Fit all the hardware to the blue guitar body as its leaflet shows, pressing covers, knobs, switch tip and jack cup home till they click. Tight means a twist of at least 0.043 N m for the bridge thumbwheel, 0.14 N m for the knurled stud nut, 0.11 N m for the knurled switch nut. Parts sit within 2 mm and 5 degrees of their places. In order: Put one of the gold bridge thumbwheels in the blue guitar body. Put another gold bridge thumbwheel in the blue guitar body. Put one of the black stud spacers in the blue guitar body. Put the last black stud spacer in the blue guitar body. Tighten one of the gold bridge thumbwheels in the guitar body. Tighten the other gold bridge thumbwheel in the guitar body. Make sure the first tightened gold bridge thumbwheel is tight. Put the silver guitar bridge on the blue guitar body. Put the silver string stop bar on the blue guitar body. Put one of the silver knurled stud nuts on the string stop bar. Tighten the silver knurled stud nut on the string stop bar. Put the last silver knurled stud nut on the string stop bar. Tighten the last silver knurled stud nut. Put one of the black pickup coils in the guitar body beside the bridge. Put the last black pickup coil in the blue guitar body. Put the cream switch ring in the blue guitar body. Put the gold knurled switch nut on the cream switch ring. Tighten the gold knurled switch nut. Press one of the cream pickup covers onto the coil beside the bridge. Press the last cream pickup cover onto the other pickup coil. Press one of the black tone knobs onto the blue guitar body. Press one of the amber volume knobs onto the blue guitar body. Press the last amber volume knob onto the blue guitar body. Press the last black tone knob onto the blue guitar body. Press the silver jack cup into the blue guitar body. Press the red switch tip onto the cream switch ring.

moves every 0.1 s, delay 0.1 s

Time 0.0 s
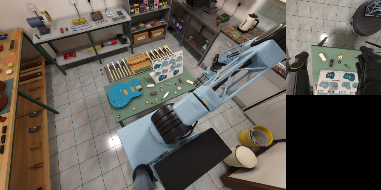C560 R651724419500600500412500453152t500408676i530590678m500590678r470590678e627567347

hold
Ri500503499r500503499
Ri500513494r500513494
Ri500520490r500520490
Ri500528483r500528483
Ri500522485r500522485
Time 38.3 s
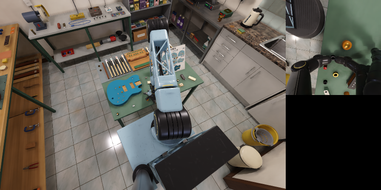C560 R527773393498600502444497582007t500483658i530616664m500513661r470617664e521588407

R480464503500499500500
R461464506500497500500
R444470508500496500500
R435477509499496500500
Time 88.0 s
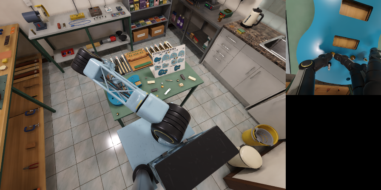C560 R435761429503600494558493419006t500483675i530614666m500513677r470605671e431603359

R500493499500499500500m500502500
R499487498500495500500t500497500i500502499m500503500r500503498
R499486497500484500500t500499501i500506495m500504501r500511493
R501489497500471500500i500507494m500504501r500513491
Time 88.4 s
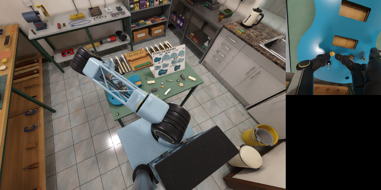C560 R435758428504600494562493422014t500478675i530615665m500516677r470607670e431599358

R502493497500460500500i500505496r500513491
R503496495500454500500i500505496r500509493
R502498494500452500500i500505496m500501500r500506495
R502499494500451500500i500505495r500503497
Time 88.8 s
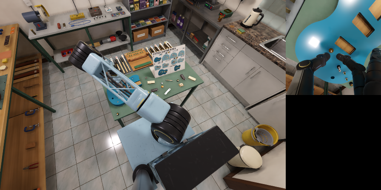C560 R436755426506600497595493468018t500478676i530620661m500519678r470622660e435592360

R502500495500451500500r500502498
R503500495500451500500i500504496
R503500495500451500500i500503497
R503499495500451500500i500503497
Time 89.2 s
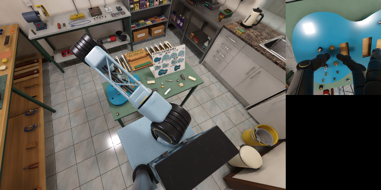C560 R437755424506600502593493537018t500478676i530620661m500520678r470624657e441585366

R503499494500451500500
R503499495500451500500i500503497
R503500495500451500500i500503497
R503500496500451500500i500506494
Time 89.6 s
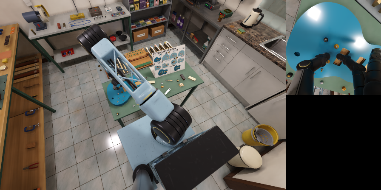C560 R438755422504600506546493588018t500478676i530618663m500520678r470624657e450580373

R504500495499451500500
R504500495499451501500
R504500495499451501500
R503500496500452501500
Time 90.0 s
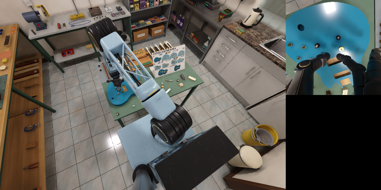C560 R439755420499600506477493597018t500478676i530619662m500520678r470624657e462577381

R503499496500452500500
R503500495500451500500
R503500495499451500500
R504500496499451500500
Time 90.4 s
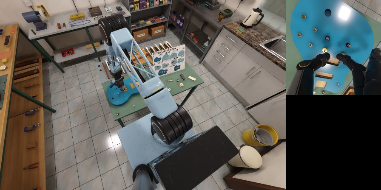C560 R440755418495600505420493559018t500478676i530619662m500520678r470624657e472577388

R503500496499451501500
R503500496500451501500
R503500496500452500500
R503500496500452500500i500503497
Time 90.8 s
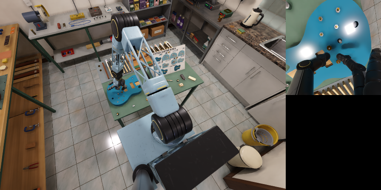C560 R441755416493600500401493493018t500478676i530619662m500520678r470624657e484578394

R502500496499451500500
R503500496499451500500i500506495
R503500496500451500500
R502500495500451501500
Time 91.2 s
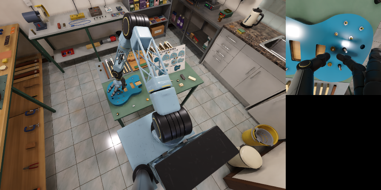C560 R442755414495600495429493430018t500478676i530620662m500520678r470624657e496583401

R502500495500452500500
R503501496500454500500
R501502496500460500500
R500504496499468500500
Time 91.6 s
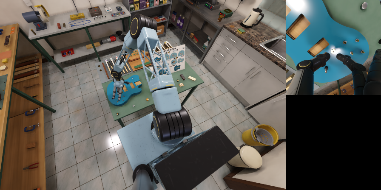C560 R443755413499600493488493401018t500478676i530624657m500520678r470624657e504587404

R501506498500479500500
R501506499500489500500
R500504499500496500500
R500502499500499500500
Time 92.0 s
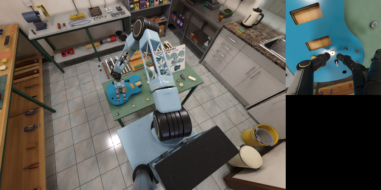C560 R444757412501600492515492401018t500478676i530624657m500520678r470624657e505591406

R500500500
hold
R500500500
R500502500
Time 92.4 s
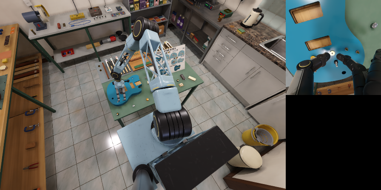C560 R444757412501600493516493402018t500478676i530624657m500520678r470624657e505591406

R500505500
R500507501
R500507500
R500506500
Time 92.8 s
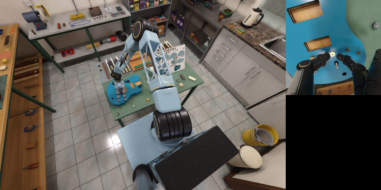C560 R444760412501600493516492402018t500478676i530624657m500520678r470624657e504593406

hold
R500502500
Rm500499500
Rt500504500m500496500
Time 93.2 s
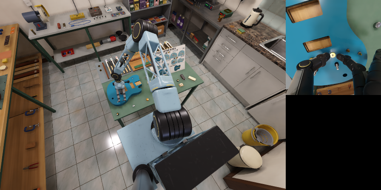C560 R443761412501600493516493402018t500478676i530624657m500520678r470624657e504594406

Rt500505500m500495500
Rm500495500
Rt500499500m500495500
Rm500495500
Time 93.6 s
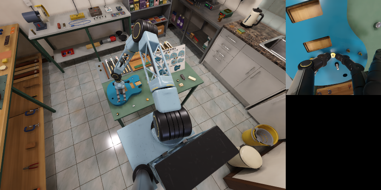C560 R443761412501600493516493401011t500480676i530624657m500514678r470624657e504593406

Rt500502499m500499499
Rt500506498i500498502m500496498r500497503
Rt500507498i500495505m500496498r500493506
Ri500493506r500493506
Ri500493506r500492506
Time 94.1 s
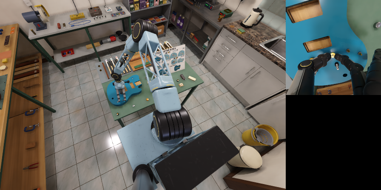C560 R443761412501600493516493401007t500482676i530620661m500513678r470619662e504593406

Rt500504499i500494505m500496498r500492506
Rr500492506
Rr500493505
R501501499500514500500
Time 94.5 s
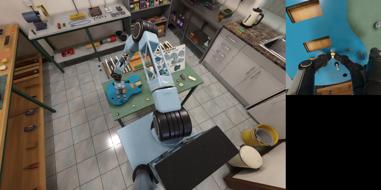C560 R443761412501600493516493401006t500482676i530614666m500511677r470610668e504593406

R501501499500533500500r500498501
R500501499500546500500r500499501
R500501499500551500500
R500501500499552500500
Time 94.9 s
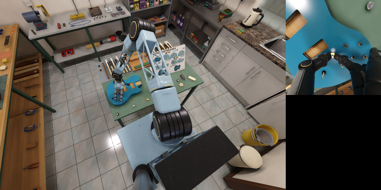C560 R443761412497600494461493408005t500482676i530614666m500511676r470608670e497589403

R500501500499554500500r500501499
R500501499500555500500r500502498
R500501499500557499500
R500501499500560499500r500499501
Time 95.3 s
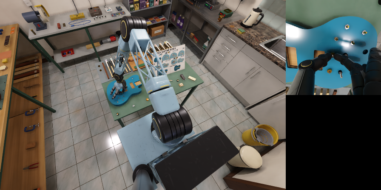C560 R443761412493600497408493462004t500483675i530614666m500511676r470609669e485583397

R500501499500562500500r500496502
R500501499500562500500r500496502
R499501500500562500500r500499500
R500501500500562500500r500499500
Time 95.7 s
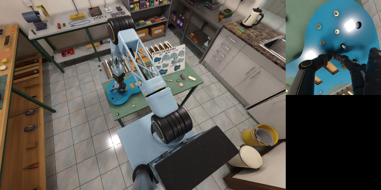C560 R444761412493600503412493547004t500484675i530614666m500511676r470606671e472580389

R500501500500562500500
R500501500500562499500
R500501500500562499500
R500501500500562499500
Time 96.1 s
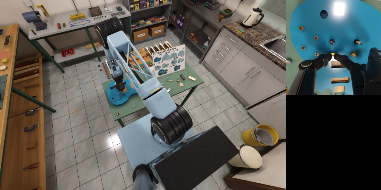C560 R444761412498600506479494598004t500484675i530614666m500511676r470605671e460580381

R500501500500562500500
R500501500500563500500
R500501500500563499500
R500501500500562499500
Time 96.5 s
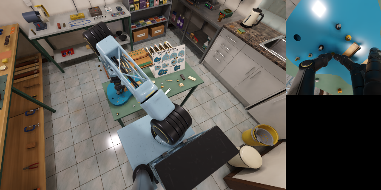C560 R444761412504600504563494578003t500484675i530614666m500511676r470605671e448582371

R499501500500560499500m500498500
R500502500501558500500
R500501500501557500500
R500501500500555500500
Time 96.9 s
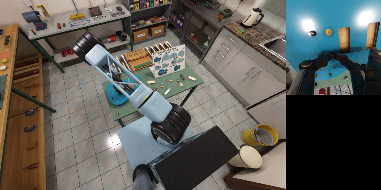C560 R444761412506600500600494506003t500484675i530614666m500510676r470605671e437587362

R500502500499554499500
R500502500500553499500m500498499
R500501500500552499500
R500501500500552500500
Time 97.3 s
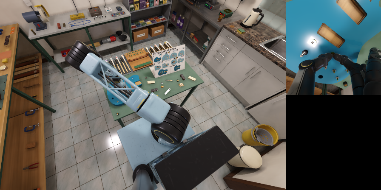C560 R444761412505600495577493436002t500484675i530614666m500510676r470605671e431593356

R500502500500552500500e491512491
R501502500500545500500m500498500r500502500e486518485
R500501500500528500500t500499500i500504497m500502501r500508495
R500501499500505500500t500497501i500508493m500506502r500515490e500501500
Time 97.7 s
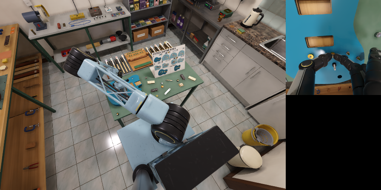C560 R444761412501600493527493404003t500484675i530615666m500510676r470608670e427598351

R501500500500477500500t500496501i500509492m500509502r500515489e511488513
R501499500500457500500t500496501i500508493m500509502r500513490
R499498500500449500500t500496501i500508493m500505501
R499499499500448500500t500497500i500505496m500501500
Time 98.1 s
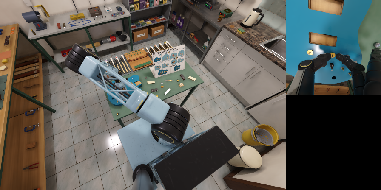C560 R444760412504600495569493428015t500480676i530621660m500519678r470624658e430593355

R500499500500449500500i500504496
R501500501500449500500t500500499i500501499
R501500501500449500500
R500500499500448500500t500501500
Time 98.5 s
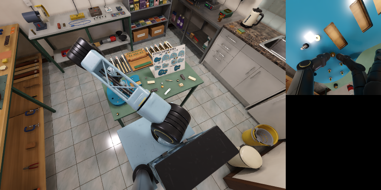C560 R444761412507600499599493492016t500479675i530625657m500519678r470625657e436589360

R500499500500447500500
R500499500500445500500
R500500500500443500500
R500500500500441501500
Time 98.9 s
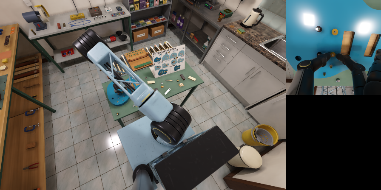C560 R444760412506600504575493565016t500479676i530625657m500519678r470625657e444583368

R501500500500440501500
R501499501500440501500
R500499500500439500500
R500500500500439500500
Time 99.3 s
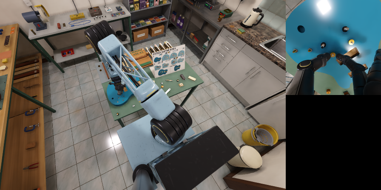C560 R444760413500600507499493600016t500480676i530625657m500519678r470625657e456580378

R500500500500439500500
R501500500499439500500
R501500500499439500500
R501500500499439501500
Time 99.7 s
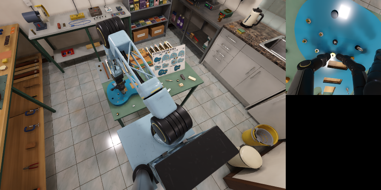C560 R443760412495600504422493563016t500480676i530625657m500519678r470625657e468579386

R501500500499439501500
R501500500500439500500
R501500500500439500500
R500500500500441500500
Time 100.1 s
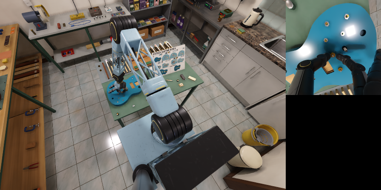C560 R443760412493600499402493480015t500480676i530625657m500519678r470625657e481582395

R501500501499443501500
R501500501499445501500
R501501501500448500500
R499500500500449500500
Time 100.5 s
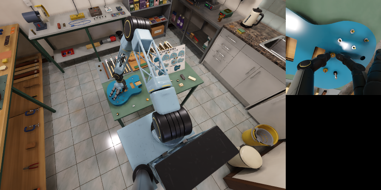C560 R443760412496600494446493416015t500480676i530625657m500518678r470625657e496587402

R499502499500449500500
R501503500500450500500m500499500
R501503500500462500500t500504500m500496500
R499501499500480500500t500505500m500495500
